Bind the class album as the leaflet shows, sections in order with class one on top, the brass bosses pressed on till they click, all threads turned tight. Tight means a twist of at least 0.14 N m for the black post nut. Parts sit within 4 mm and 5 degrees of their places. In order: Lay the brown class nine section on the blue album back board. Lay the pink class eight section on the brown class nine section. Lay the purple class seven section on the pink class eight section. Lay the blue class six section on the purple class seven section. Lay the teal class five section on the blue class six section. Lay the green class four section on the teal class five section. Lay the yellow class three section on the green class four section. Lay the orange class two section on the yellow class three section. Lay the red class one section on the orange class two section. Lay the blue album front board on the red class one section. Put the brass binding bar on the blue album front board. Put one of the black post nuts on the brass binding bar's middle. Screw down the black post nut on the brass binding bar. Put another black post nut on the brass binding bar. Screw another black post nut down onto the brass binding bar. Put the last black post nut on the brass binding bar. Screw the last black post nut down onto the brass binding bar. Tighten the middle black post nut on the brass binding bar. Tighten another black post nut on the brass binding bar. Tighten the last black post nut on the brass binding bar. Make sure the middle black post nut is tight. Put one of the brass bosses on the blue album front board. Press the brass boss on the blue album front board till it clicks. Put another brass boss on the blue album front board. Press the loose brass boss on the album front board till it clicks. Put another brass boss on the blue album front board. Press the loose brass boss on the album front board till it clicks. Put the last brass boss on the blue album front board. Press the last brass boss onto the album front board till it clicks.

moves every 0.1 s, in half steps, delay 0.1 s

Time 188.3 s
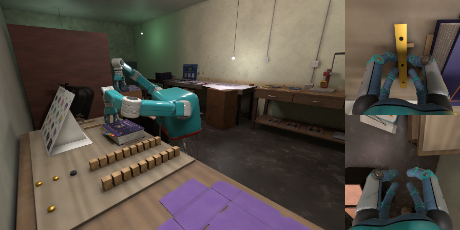C518 R390547596500600500401500513028t500479623i521500623m500521624r479500623e410524660 L398591505500600500600500492026t500520624i522500623m500480623r473500623e446547452

Lt500491496i489500495m500511495r512500496
Lt500481491i477500488m500520488r524500489
Lt500476486i470500482m500526482r531500483
Li473500483m500524484r525500486
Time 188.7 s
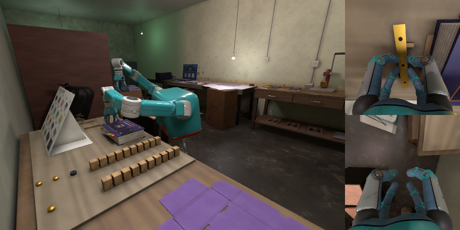C518 R390547596500600500401500513028t500479623i521500623m500521624r479500623e410524660 L398591505500600500600500492019t500518623i517500621m500485621r480500621e446547452

Lt500482491i478500488m500519489r519500491
Lt500490495i485500492m500513493r512500494
Lt500496498i495500498m500505498r504500498
Lt500501500i501500500m500499500r499500500
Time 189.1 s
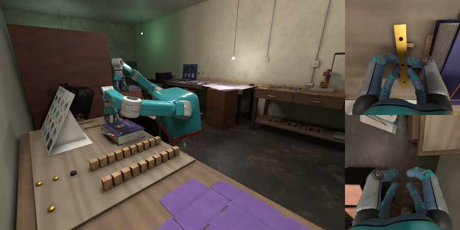C518 R390547596500600500401500513028t500479623i521500623m500521624r479500623e410524660 L398591505501600500600499492017t500515621i517500621m500485621r480500621e446547452

Lt500502500i502500500m500498500r498500500
L500500500t500502500i502500500m500498500r498500500
hold
hold
L502500501t500501500m500499500r499500500
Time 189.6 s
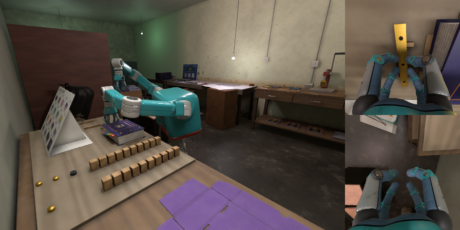C518 R390547596500600500401500513028t500479623i521500623m500521624r479500623e410524660 L398591505500600500600500492021t500517621i520500622m500482621r477500621e446547453

hold
L502502501t500502501
L502504501t500501503i504500502m500500502r500500502
L502506501t500502503r497500502
Lt500500501i497500500m500501500r502500500
Lt500495497i490500497m500507497r508500497
L502498501t500491496i487500495m500511495r512500496
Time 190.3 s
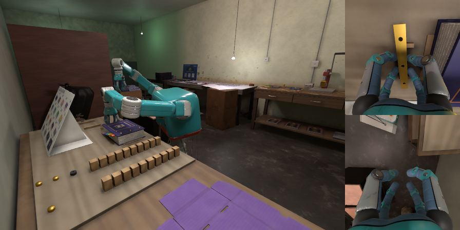C518 R390547596500600500401500513028t500479623i521500623m500521624r479500623e410524660 L398592505501600500600499492025t500520624i522500623m500481623r476500623e446548452

Lt500491496i488500495m500511495r511500496
Lt500490496i488500495m500512495r511500496
Lt500490495i487500494m500513494r512500495
Lt500489495i486500494m500514494r513500495
Lt500488494i484500493m500515492r514500494
Lt500487494m500516492r515500494
Lt500486493i483501492m500518491r516501493
L502492501t500485492i482501491m500519490r517501492
